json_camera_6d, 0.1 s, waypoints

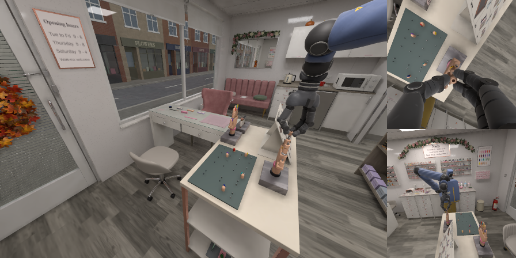R 433 6 577, 0 88 47, 99 6 -11, 6, tips 0 -14 177, 15 13 178, -15 14 179. Camera 1412, 0 -88 -47
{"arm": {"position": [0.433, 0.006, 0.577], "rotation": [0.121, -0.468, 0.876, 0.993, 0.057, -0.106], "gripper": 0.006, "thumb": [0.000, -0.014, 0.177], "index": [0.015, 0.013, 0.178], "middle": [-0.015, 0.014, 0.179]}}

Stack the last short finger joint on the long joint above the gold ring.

{"arm": {"position": [0.433, 0.011, 0.579], "rotation": [0.120, -0.468, 0.875, 0.993, 0.058, -0.106], "gripper": 0.000, "thumb": [0.000, -0.011, 0.176], "index": [0.015, 0.011, 0.177], "middle": [-0.015, 0.012, 0.178]}}
